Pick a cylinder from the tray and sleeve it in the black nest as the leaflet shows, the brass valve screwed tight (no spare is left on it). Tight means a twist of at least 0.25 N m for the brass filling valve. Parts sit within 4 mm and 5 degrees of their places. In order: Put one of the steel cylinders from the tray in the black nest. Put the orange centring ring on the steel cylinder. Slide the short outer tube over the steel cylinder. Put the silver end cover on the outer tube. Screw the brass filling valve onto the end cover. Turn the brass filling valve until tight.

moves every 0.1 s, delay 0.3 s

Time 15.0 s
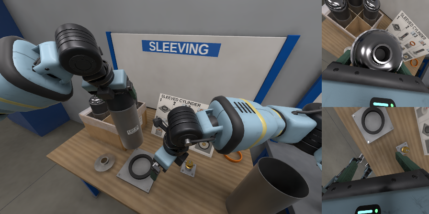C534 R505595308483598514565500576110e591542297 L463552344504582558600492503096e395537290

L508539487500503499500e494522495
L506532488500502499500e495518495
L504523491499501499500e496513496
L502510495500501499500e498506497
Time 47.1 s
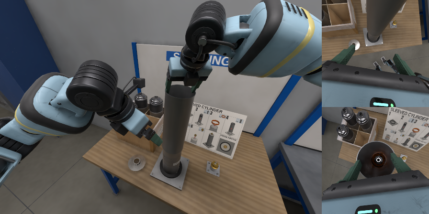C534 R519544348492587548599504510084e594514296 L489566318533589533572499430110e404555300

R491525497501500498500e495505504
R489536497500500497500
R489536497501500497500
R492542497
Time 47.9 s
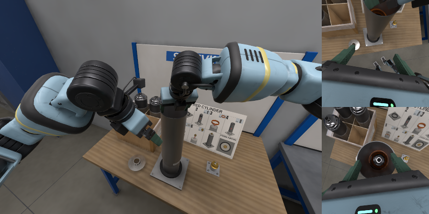C534 R515568348497587549599498510084e590521300 L489566318533589533571499430110e404555300

R499532499
R499516498
hold
hold
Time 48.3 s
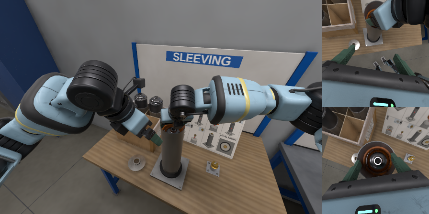C534 R515588348497587549599498510084e590532302 L489566318533589533572499430110e404555300

hold
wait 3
R501494498500500502500
R504494498500500503500
hold
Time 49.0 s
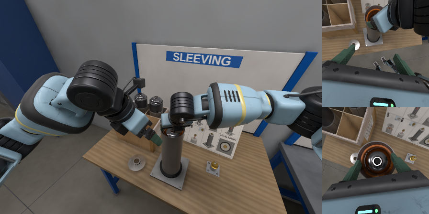C534 R515592348497587548599498510084e590535303 L489566318533589533571499430110e404555300

R501494498
hold
hold
hold
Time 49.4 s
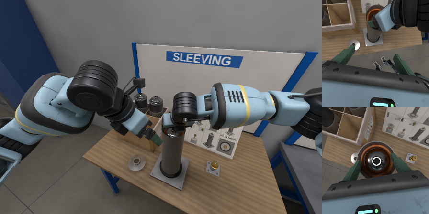C534 R516592348495587548599500510084e592535302 L489566318533589533571499430110e404555300

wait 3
R500495499501500500500
hold
R500496498
R500496498
hold
hold
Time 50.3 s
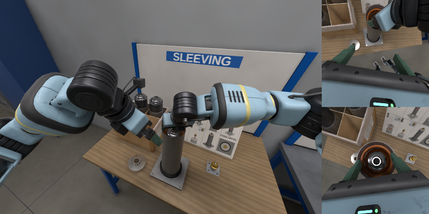C534 R516591348495587549599500510084e593535302 L489566318533589533572499430110e404555300

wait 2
R500497499
R500500499
R500502498
R499503498500500500490
R499500498500500500490
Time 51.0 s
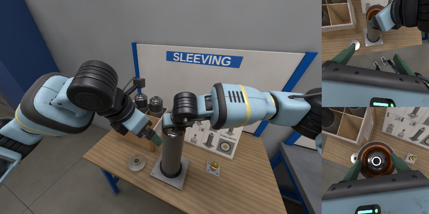C534 R516592348495587549599500510084e593535302 L489566318533589533571499430110e404555300

R500500498500500500490
R501503499500500500496
hold
hold
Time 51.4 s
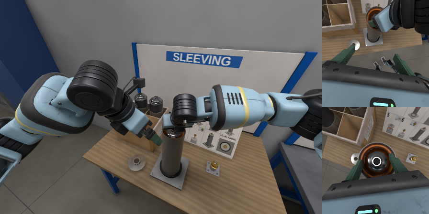C534 R516593349495587549599500510074e592536302 L489566318533589533571499430110e404555301

hold
hold
R500486499 L496514505500497501495
R504473500499500500497 L491530511499494502485
R520473500497501499500e515482491 L487543516498491502500
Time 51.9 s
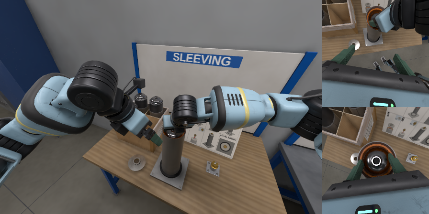C534 R516593348495587549599500510070e593537302 L489566318533589533572499430110e404555301

R538482499494503499500 L485551519497490502490
R552492499492504499497 L483556520497489502500
R559501499491505499495 L483557521497488503491
R559508499491505500500 L483556521497488502500
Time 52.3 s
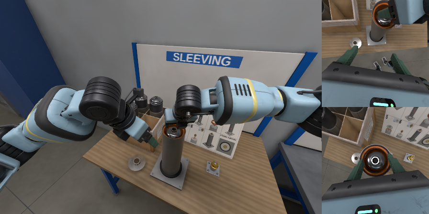C534 R520585348495588548600500510067e596532300 L485577322528590534577500436095e401562298

R554515499492504500500 L483555520497489502491
R545530499492504500500 L483555520497489502500
R536545498490504500497 L484555520497488502500e500518491
R531553498489505500500 L483557520497488502500e502517493
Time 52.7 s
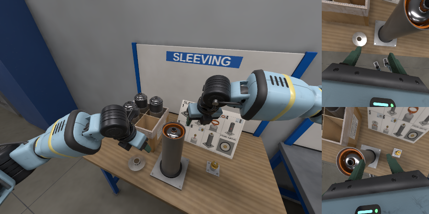C534 R544585347498593536600501503062e612533291 L478602332519593533587500451077e397573292

R528552499490505500500e506519496 L484556520497489501500
R527552499491505500500e504518497 L484555520497489501500
R527552498492504501497 L484553519497489501497
R527553498491504501500 L487545516497490501500
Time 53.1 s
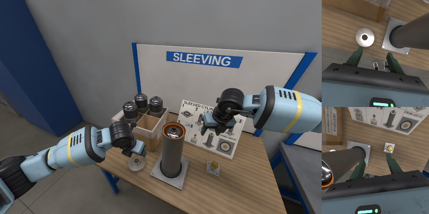C534 R561602346500597522600501497059e620541286 L470627340510595530594500467068e397582288

R526551499492504500500 L491534513498493500500
R521543499493503500500 L496518507499496500500
R516532498495503500500 L498506502
R509515499498502500500
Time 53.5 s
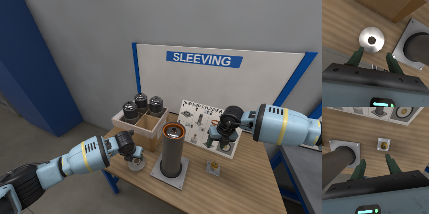C534 R573625345500600508599501490056e621550285 L463650348504596526598500482065e401589286

R503506499
hold
hold
L499512506
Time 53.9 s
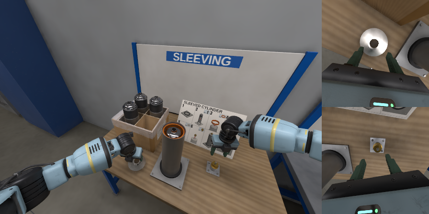C534 R580640344500600501599500486056e620556285 L462655350503597525599500486065e403591286

L498525512
L498531512500500499500
R500499501 L499529511
L500524507
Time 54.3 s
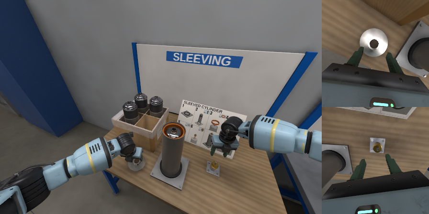C534 R580640345500600501599500486056e620557285 L462657351503597526599500485065e404591286

L501517505
L500508503
hold
hold
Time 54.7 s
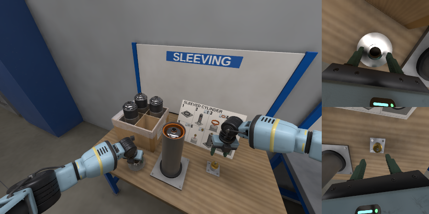C534 R580640345500600501599500486056e620557285 L461669355504597525599499485065e410595286

L499500500500500500460
L500500500500500500460
L500500500500500500460
L501500500500500500460
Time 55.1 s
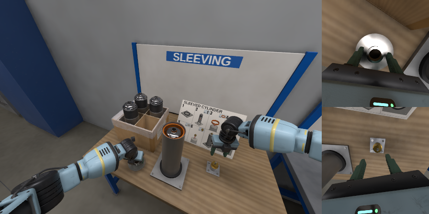C534 R580640345500600501599500486056e620556285 L461671356504597526599499485065e412596286

L500500500500500500490
L500500500500500500490
L500500500500500500490
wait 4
L500486500e493493503
L500471499e488487504
L503456498e485484505
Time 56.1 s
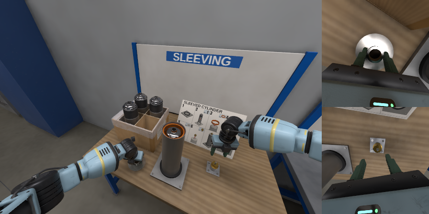C534 R580640345500600501599500486056e620557285 L461671356504597526599500485046e412596286

L507448493500501500500e485483505
L511444489500502500500e487483506
L513441488500502500500e489482507
L513442486500502500500e492482508
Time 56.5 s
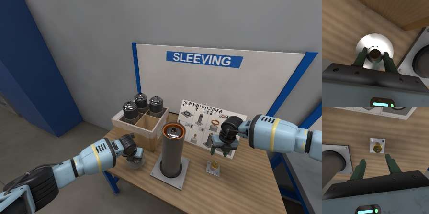C534 R580639345500600501599500486056e620556285 L462661355504597526599500485046e407592287

L513443485500502500500e495481508
L514441485500502500500e498479510
L514442485500502500500e501479511
L514443486500502500500e504479512
